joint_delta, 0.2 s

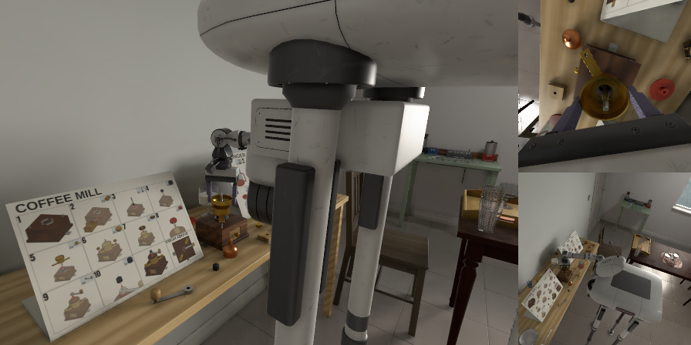R joints 85 99 -89 105 -81 87 -101, 656 -260 150, 1 1 -100, 86 51 1, 79. Torso joints 642. Base. Camera -17 412 490, 59 -77 -24, -79 -61 3

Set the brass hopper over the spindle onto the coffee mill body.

R500499500500499499500490
